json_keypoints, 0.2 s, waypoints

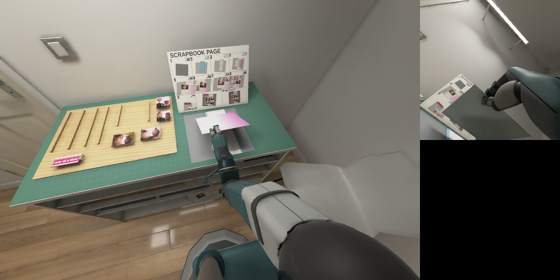R 45 588 132, 0 95 -32, 0 32 95, 0, tips 15 40 124, 21 49 125, 5 50 125. Base. Head 77 55. Camera -44 244 576, 13 56 -82, 98 -22 0
{"arm": {"points": [45.2, 473.9, 170.5, 45.5, 584.4, 122.7, 45.4, 590.8, 141.6], "thumb": [15.4, 40.1, 124.2], "index": [21.1, 49.4, 125.4], "middle": [5.0, 50.0, 125.3]}, "base": [0.0, 0.0, 0.000], "head": [1.349, 0.959]}

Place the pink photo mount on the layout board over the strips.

{"arm": {"points": [46.4, 479.6, 153.0, 46.5, 589.3, 103.3, 46.5, 596.0, 122.1], "thumb": [23.0, 78.3, 103.1], "index": [18.0, 22.4, 110.3], "middle": [5.0, 35.6, 116.9]}, "base": [0.1, 0.0, 0.000]}
